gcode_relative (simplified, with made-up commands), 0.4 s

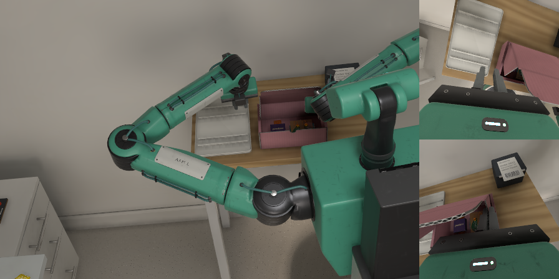R 511 11 138, 77 -13 -63, -20 -98 -4, 2. L 528 264 179, 37 -4 -93, -5 -100 3, 20. Base. Camera -843 372 1347, 73 0 -69, -12 -98 -13

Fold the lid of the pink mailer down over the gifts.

T1 G91 G1 X-8.5 Y1.7 Z-16.6 A-1.6 B-9.1 C0.0 S0.0
T2 G91 G1 X30.9 Y2.2 Z4.5 A0.9 B14.0 C8.1 S59.9
